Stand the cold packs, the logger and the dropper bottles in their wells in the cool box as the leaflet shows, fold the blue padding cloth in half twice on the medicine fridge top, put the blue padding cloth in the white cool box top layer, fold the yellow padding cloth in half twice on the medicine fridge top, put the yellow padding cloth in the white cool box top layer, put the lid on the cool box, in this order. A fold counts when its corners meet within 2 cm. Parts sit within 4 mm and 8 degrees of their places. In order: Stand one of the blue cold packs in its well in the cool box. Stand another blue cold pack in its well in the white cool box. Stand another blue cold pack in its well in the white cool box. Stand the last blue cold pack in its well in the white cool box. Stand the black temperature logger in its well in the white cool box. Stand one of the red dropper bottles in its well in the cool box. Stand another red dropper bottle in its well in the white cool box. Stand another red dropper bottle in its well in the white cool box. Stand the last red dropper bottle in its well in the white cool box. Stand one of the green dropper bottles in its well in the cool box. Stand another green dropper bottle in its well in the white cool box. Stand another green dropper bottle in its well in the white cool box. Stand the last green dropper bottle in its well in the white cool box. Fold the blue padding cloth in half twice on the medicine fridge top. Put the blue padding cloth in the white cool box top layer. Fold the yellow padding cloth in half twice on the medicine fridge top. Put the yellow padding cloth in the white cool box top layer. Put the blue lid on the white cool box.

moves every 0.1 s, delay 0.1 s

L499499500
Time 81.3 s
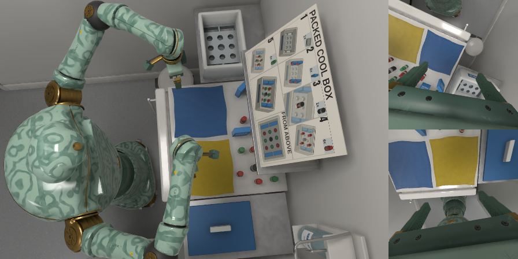C578 R491745273499600500525500403110e475698202 L479737352500600500475499597110e419701386

R500502500 L500502500
R500507500e502507500 L500507500e499502500
R500514500e504514499 L501515500e499506500
R501521500e506520499 L501521501e500512501
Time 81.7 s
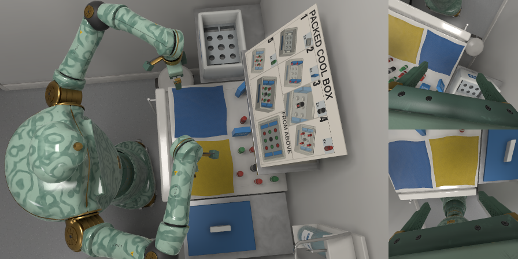C578 R491747273499600500525500403110e475699202 L479739352500600500475499597110e419702386

R501525500500500501500e507523499 L501525501e501517503
R500526500e508525499 L500526500e501519503
R499525500e508524499 L501526500500500501500e502517502
R499522500e508522499 L502526500e504518501
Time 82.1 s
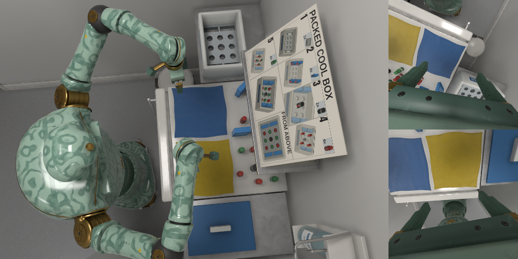C578 R492758273498600500525500403110e478709202 L480750353500600500475499597110e419708387

R500521500e507522499 L505527501499500502500e508522502
R500522500e508524499 L507532502499500503500e512527503
R500522500e508523499 L508533502499500503500e513528503
R499521500e508522499 L508531501500500503500e513527502
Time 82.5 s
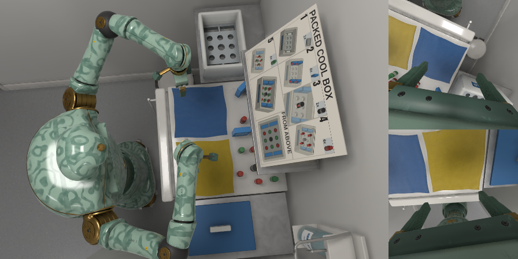C578 R492766273498600500525501403110e482718201 L482761353497600499475500597110e422718388

R499520500e508522499 L507530501500500503500e513526502
R499518500e508521499 L507529502499500502500e512525503
R499516500e507519499 L507527502499500502500e510523503
R498517500e507519499 L506528502499500503500e511524502
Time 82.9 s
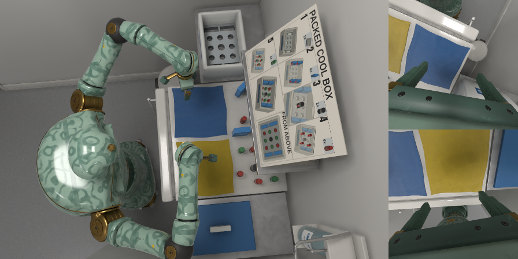C578 R492776273498600500525501403110e485728201 L486776354492600498475500597110e427729389

R498517499e507521499 L506528501e512526502
R499513499e507519499 L506523501500500502500e510523502
R498506499500500499500e504511499 L503512501e506513501
hold
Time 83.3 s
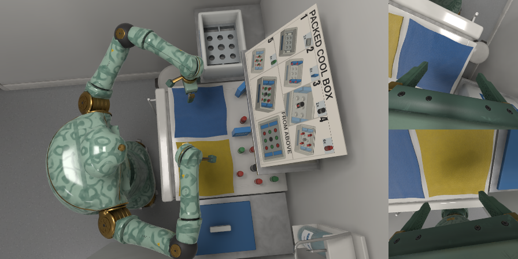C578 R492782273498600500525500403110e488736201 L489786355489599498475499597110e432739390

L498499499
R499500500
hold
hold
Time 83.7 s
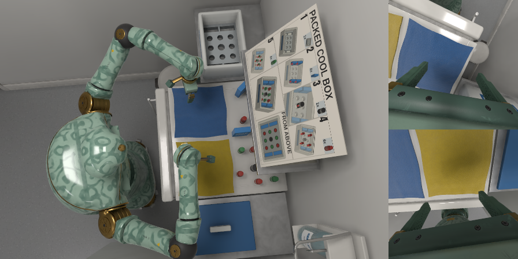C578 R491782273499600500525500403110e488736201 L488786355489599498475499597110e432740390

L500499500500500497460
R499500500 L502499500501500493460
L504500502502500489460
L506499502503500486484
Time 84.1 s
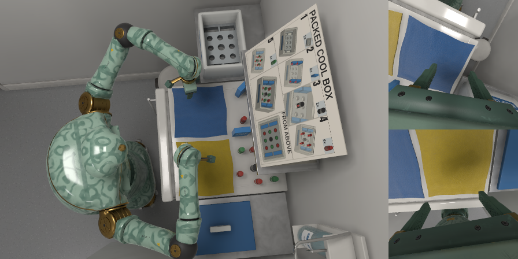C578 R491782273499600500525500403110e488736201 L489786355495600499475500597070e431741391

L506498502503501485500
L506498502503501485500
L506499502503500484500
L506498501503500484500
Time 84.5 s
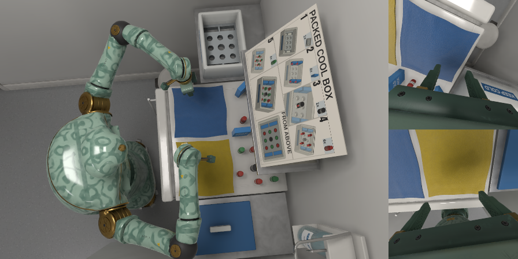C578 R491782273499600500525500403110e488737201 L492786356514599503476500597056e427743396

L506497501504501485500
L506497502503501485500
L505498502503500486500
L504498501502500488500
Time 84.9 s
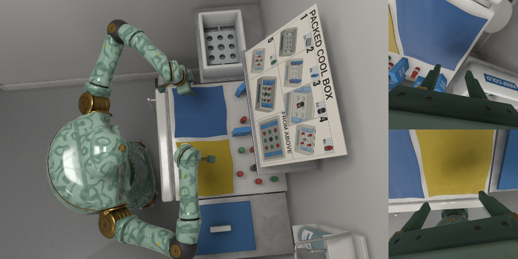C578 R491782273499600500525500403110e488737201 L495785357538592509477500597056e422746399

L503498500502500492500
L501499500501500495500
L500499500500500497500
hold
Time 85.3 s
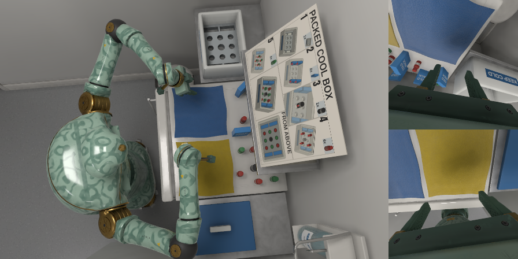C578 R491782273499600500525500403110e488737201 L496785357548587511476500597056e420748401

hold
L500500500
hold
hold
L502499498499500498500
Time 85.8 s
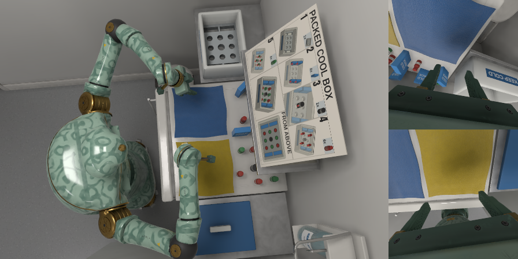C578 R491782273499600500525500403110e488737201 L496785357548587511477501597056e420749401

L505499496498500497500
L508498494497499495500
L511497492495499494500
L513496490494499492500e501501500
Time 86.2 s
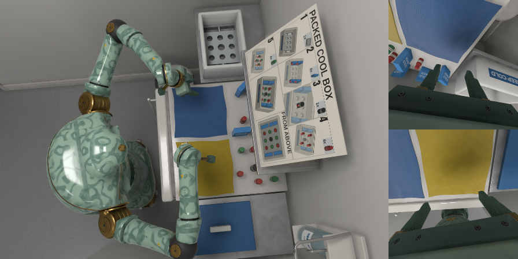C578 R491782273499600500525500403110e488737201 L498784356552585509476504597056e420750401

L516495488493499490500e501499499
L518494485492500489500e501502501
L520492482490501488500e503503500
L521489479489502486500e503505501
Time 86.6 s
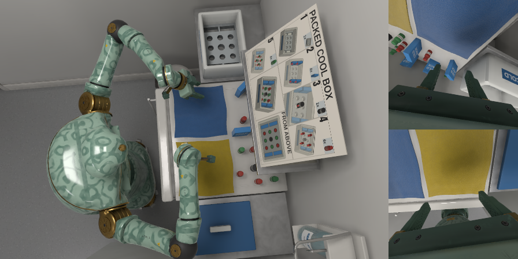C578 R491782273499600500525500403110e488737201 L505783351562578502476517596056e421750401

L522486476488503484500e505506500
L522483473487505483500e504505500
L519481470486507483500e504505500
L516479467485510482500e504508501
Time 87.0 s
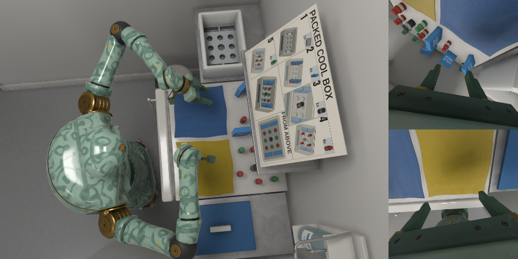C578 R491782273499600500525500403110e488737201 L515778342577562487486536592056e424751401

L513475464485513481500e505508501
L508473463487516480500e505508501
Re500500500 L504473464492517479500e505507500
L501477469499518478500e505506499
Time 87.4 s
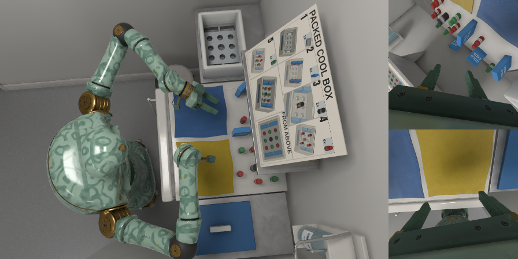C578 R491782273499600500525500403110e489737201 L521768327586535464513554583056e426754400

L499479475506517476500e504505499
L498485481512516474500e504505499
L497490483516515474500e503501499
L494498483519515475500e503501499
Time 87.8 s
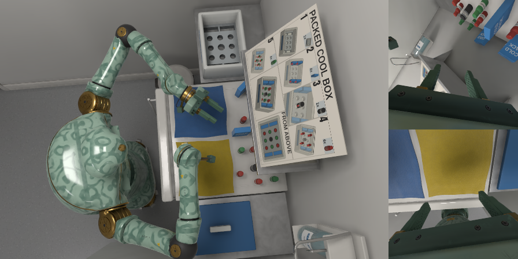C578 R491782273499600500525500403110e488736201 L522759317582511445548537579056e428755400

L491505483522516475500e504502498
L489511483524517476500
L486520485526517478500
L485528487528517480500
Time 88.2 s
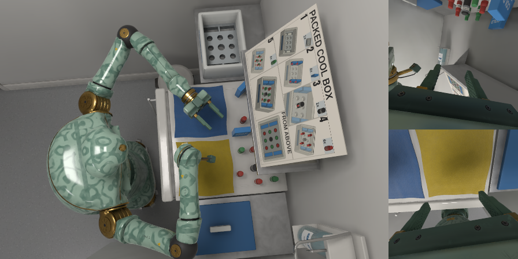C578 R491782273499600500525500403110e488736201 L519761309570504429571491570056e430756399

Re500500501 L483533489529518481500e503500498
L476534489530521483500e503500498
L468536492532524486500e501500499
L462535497533526488500e500498499
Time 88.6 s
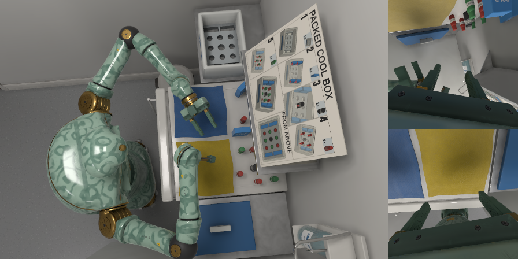C578 R491782273499600500525500403110e488737201 L513772304555518418577452541056e431756398

L461535505534526490500e499496499
Re500500500 L464535515536524491500e498495500
Re500499501 L471532525536520492500e498495500
Re500499501 L479528534536516493500e498496500
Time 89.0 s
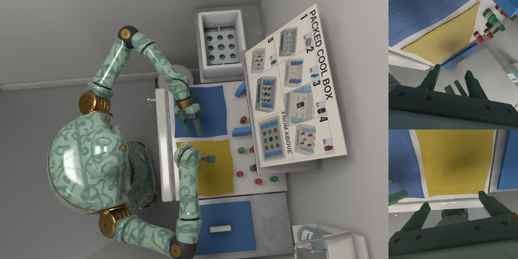C578 R491782273499600500525500403110e488737201 L496790305527556422571433477056e430755398

Re500500500 L486524540535512494500e499496499
Re500500501 L492518545534508495500e499496499
L497510547533504495500e500496500
L500503547531501495500e500495499
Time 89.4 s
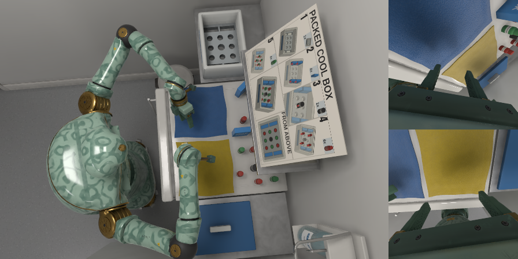C578 R491782273499600500525500403110e488737201 L490800319521584449559448438056e429754399

L501498545528498495500e500495499
L501493542525496495500e499495499
L501490539523495495500e500498500
L501488535520493496500e501498499
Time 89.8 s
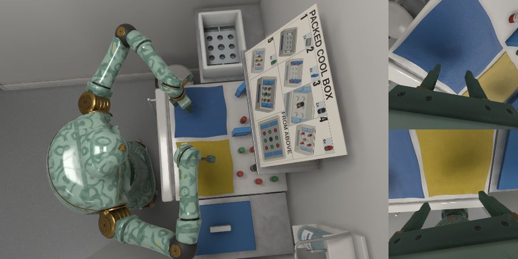C578 R491782273499600500525500403110e488736201 L490800340527596492557477421056e428753399

L501486530517492496500e500496499
L499485526514492495500e499496499
L498486522512493496500e500499500
L498488518510493496500e501499499
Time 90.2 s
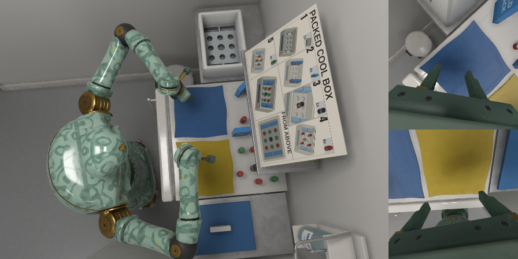C578 R491782273499600500525500403110e488736201 L490795354532593519565493424056e427752399

L498489514508494497500e500497499
L498490511506495497500e500498499
L498492508505496498500e500499500
L498495506503497498500
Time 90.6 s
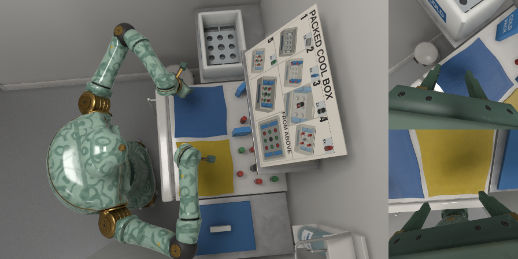C578 R491782273499600500525500403110e488737201 L489791361534588533571499430056e427752399

L499497503502498499500
L499498501
hold
hold
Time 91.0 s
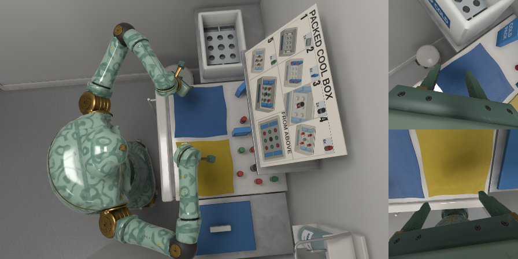C578 R491782273499600500525500403110e488737201 L489790362534587537573500432056e427751399

hold
B501500499
B501501497
B502502495
B504502494
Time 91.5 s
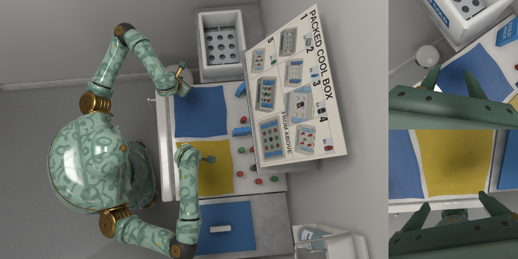C578 R491782273499600500524500403110e488737201 L489790362534587536573500432056e428751399

B505503492
B506503490
B507504488
B508504487
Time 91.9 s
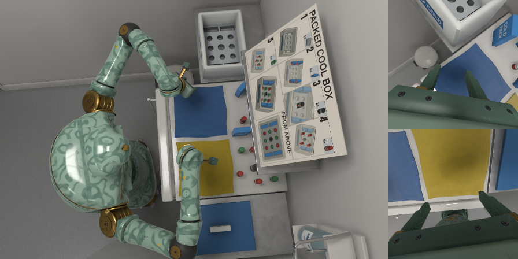C578 R493782272499600500522500402110e488737200 L493790361535587536571500430056e432751399

B508505486
B509505485
B509505484
B510505484
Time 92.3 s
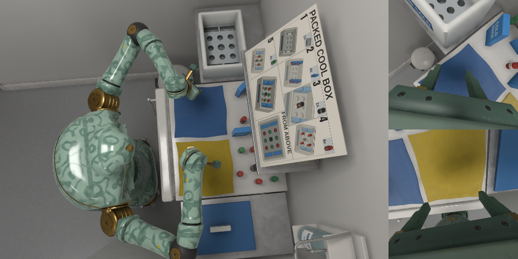C578 R496782269499600500518500402110e489737198 L501790359537587534568500427056e441751400

B510505484
B509505484
B509505484
B509505485
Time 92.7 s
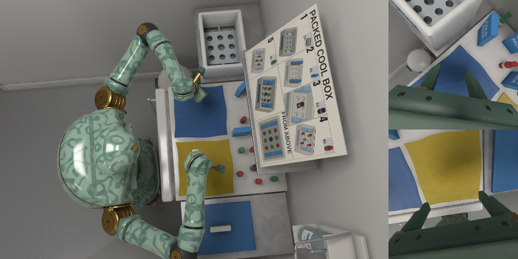C578 R500782266499600500513500401110e489737195 L508790356538587532565500424056e450751399

B508505486
B507504488
B507503489
B506503490
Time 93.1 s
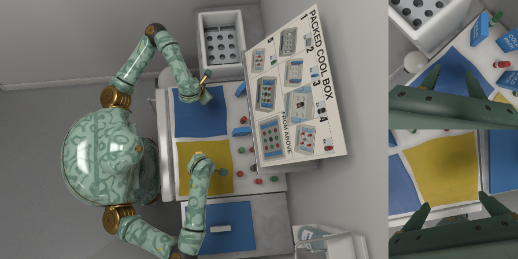C578 R502782264499600500509500400110e489737194 L514790353539587531562500421056e458751399

B504503492
B503502495
B502501496
hold
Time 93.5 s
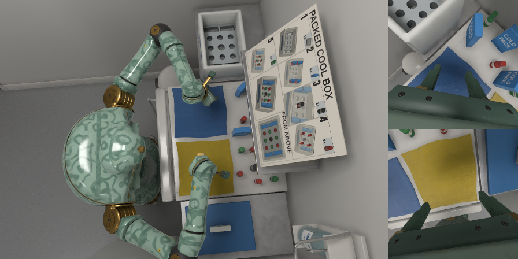C578 R504782263499600500507500400110e488737192 L518790351540587530560500420056e463751398

B501501499
hold
B501501498
B502501497
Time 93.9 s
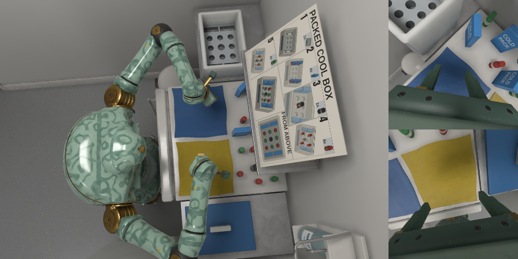C578 R504782263499600500507500400110e488737192 L518790351540587530560500420056e464751398

B502501496
B503501496
B503502495
B504502494
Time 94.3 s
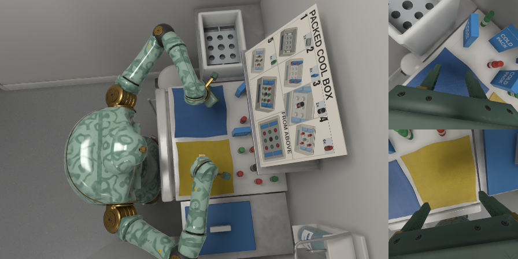C578 R505782262499600500505500400110e488737192 L520790350540587529559500419056e466751398

B504502493
B504502493
B504502492
B505503492
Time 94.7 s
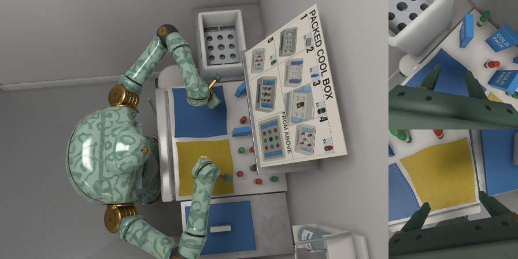C578 R506782261499600500503500400110e488737191 L523790348541587528557500418056e470751398

B505503492
B505503492
B505502492
B499499503
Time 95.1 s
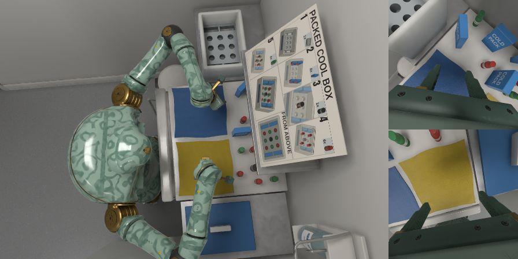C578 R507782259499600500501500400110e488737190 L526790347542587527555500416056e475751397

B494494515
B491492519
hold
hold
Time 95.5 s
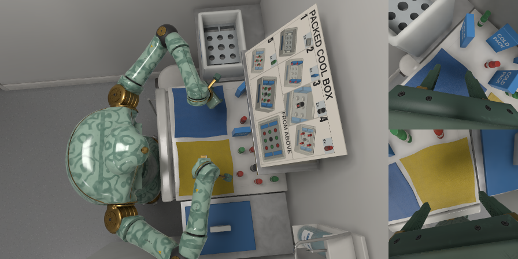C578 R506782261499600500504500400110e489737191 L522789349541587529558500418056e470751397

hold
hold
hold
hold
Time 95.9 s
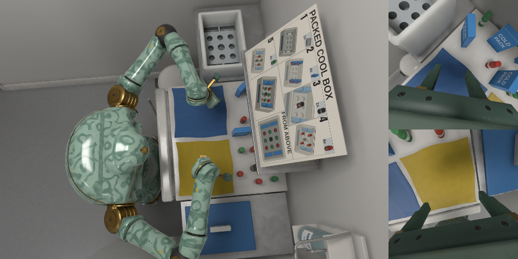C578 R506782261499600500505500400110e489737191 L521790349541587529558500418056e469751398

hold
hold
hold
hold
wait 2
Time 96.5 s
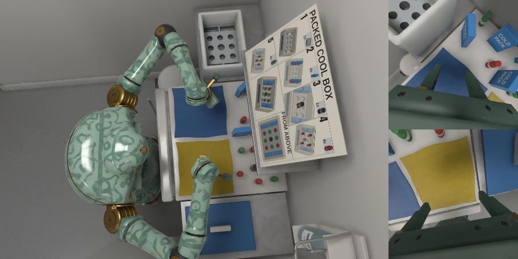C578 R506782261499600500505500400110e488737191 L521790349541587529558500418056e468751397

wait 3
B499499502
B497498505
B495498508
B496498508
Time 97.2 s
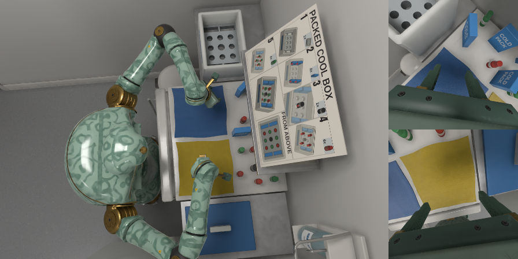C578 R505782262499600500506500400110e488737191 L520790350540587529559500419056e467751398

L500500500500500500494 B501500499
L506502501500499500500
L515506501501497499500
L521508503502496498500
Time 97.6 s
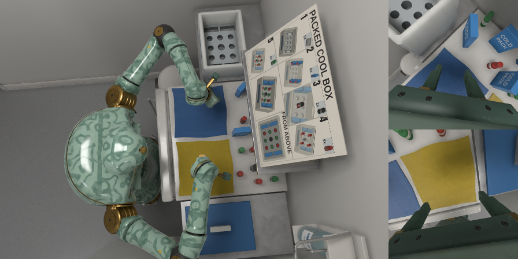C578 R505783262499600500506500400110e489737192 L522791350540587530560500420050e467752398

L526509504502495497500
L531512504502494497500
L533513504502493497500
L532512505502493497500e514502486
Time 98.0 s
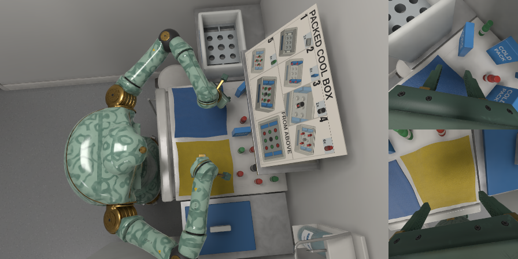C578 R505782262499600500506500400110e489737192 L533795352540584536566501425050e472753394

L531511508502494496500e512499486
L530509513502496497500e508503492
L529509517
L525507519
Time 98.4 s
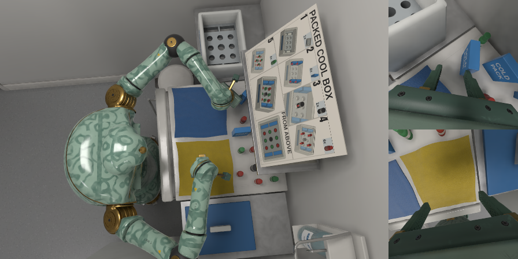C578 R505782262499600500506500400110e489737192 L546800357539582541572501430050e477755388

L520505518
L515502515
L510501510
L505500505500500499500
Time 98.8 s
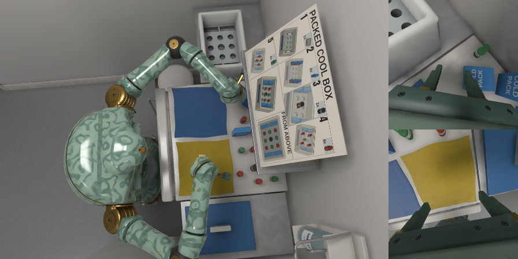C578 R505782262499600500506500400110e489737192 L554802364539582541572501430050e478758388

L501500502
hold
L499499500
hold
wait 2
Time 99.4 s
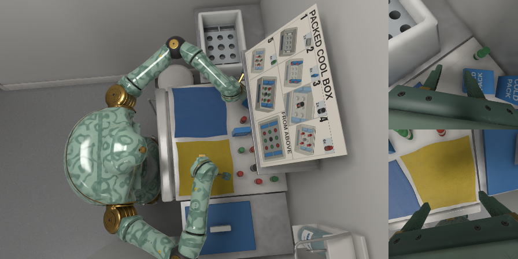C578 R505782262499600500506500400110e489737192 L555803365540582541572500430050e478758389

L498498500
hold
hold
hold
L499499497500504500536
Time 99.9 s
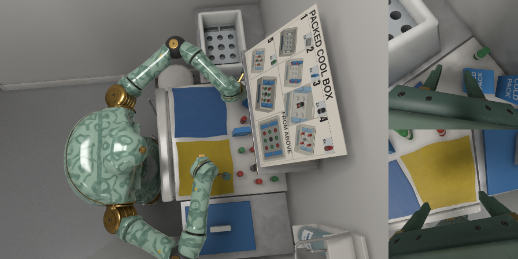C578 R505782262499600500506500400110e489737192 L555802365540582541572500430050e478758389

L498499495500508500500
L497498493500512499500
L496498491500516499500
L497498490500517499500
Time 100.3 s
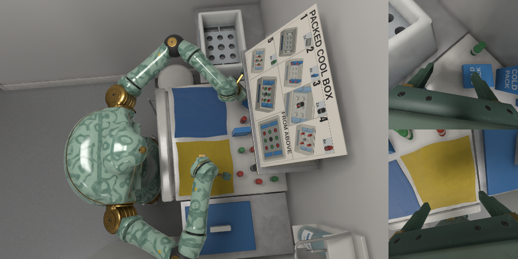C578 R505782262499600500506500400110e489737192 L554802363544582537564500423086e477759391

L498499490500517500500
L500500491500517500500
L501500493500517500500
L503501494500517500500
